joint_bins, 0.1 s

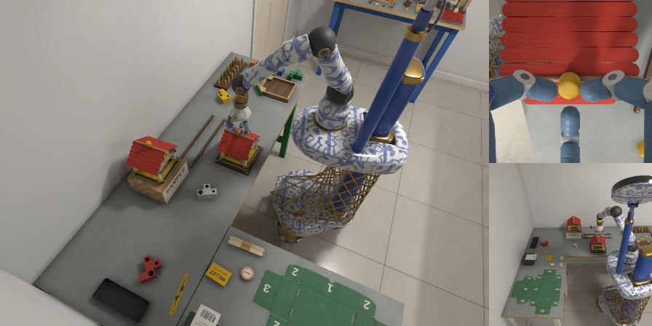R joints -47 28 -33 110 21 47 48, 460 158 181, 0 1 -100, 71 -70 -1, 22, tips 0 -21 132, 17 9 132, -15 8 132. Torso joints 584. Base. Camera 296 1075 1183, 9 -59 -80, -98 -18 3

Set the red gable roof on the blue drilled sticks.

123 118 124 130 121 134 133 81 128 124 129 132 130 128 124 131 128 128 128 128 128
